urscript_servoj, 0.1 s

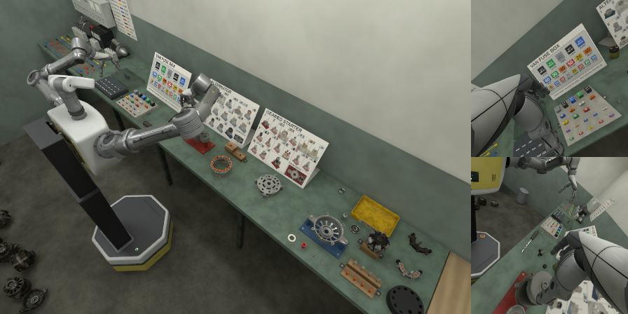R joints 113 76 -112 98 -28 61 107, 541 -192 298, 0 0 -100, -7 100 0, 60, tips 10 0 134, 16 105 136, 7 47 80, -11 43 71. L joints -10 85 43 138 87 -89 42, 432 457 306, 0 0 -100, -100 0 0, 104, tips 9 10 133, 25 -112 135, 6 -113 135, -11 -113 131. Torso joints 703. Base. Camera -165 -1180 1254, 49 43 -76, 68 -74 2
servoj([1.9652, 1.3301, -1.9550, 1.7149, -0.4971, 1.0578, 1.8593]) # right
rq_move(108) # right
set_thumb([0.010, 0.000, 0.134]) # right
set_index([0.016, 0.105, 0.136]) # right
set_middle([0.007, 0.047, 0.080]) # right
set_ring([-0.011, 0.043, 0.071]) # right
servoj([-0.1674, 1.4884, 0.7577, 2.4057, 1.5141, -1.5530, 0.7400]) # left
rq_move(0) # left
set_thumb([0.009, 0.010, 0.133]) # left
set_index([0.025, -0.112, 0.135]) # left
set_middle([0.006, -0.113, 0.135]) # left
set_ring([-0.011, -0.113, 0.131]) # left
set_torso([0.703])
set_base([0.000, 0.000, 0.0000])

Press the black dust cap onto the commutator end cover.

servoj([1.9305, 1.2815, -1.9197, 1.6430, -0.4708, 1.1726, 1.7165]) # right
rq_move(141) # right
set_thumb([0.012, 0.010, 0.134]) # right
set_index([0.016, 0.095, 0.135]) # right
set_ring([-0.011, 0.044, 0.071]) # right
set_base([0.000, 0.000, 0.0001])
